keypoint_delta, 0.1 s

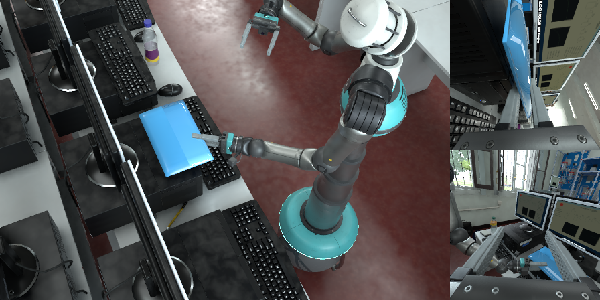R 133 1133 1180, -30 7 -95, -95 -3 30, 80. L -67 1438 1027, -98 1 18, -1 -100 0, 16. Camera 2374, 2 83 56, 100 -3 0

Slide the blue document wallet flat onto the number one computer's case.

R500500500501499500501499500 L501500497501514500500482500
